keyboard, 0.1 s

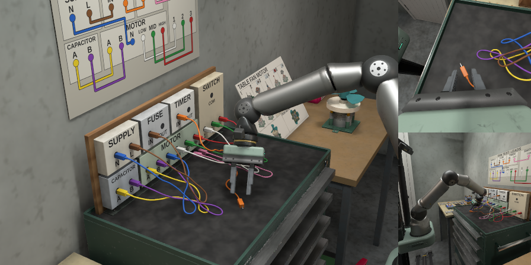R 92 731 1152, -13 82 -56, -98 0 22, 33. Camera 1732, -1 43 90, 100 3 0

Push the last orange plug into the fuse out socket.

> f7 s2
